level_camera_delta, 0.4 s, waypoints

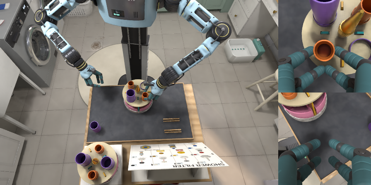R -257 867 528, 46 85 -26, -50 0 -87, 14, tips 19 -15 131, 19 15 131, -19 15 131, -19 -15 131. L 42 877 451, -44 90 -2, -3 1 100, 30, tips 19 22 131, 19 -24 131, -19 -6 126, -19 7 126. Base. Camera 1034, -1 88 47, 100 1 0

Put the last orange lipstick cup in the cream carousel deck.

R500500496497497502506t500494500i500506500m500506500r500494500 L501504501500500500485t500490497i500518494m500504498r500498499 B500500500
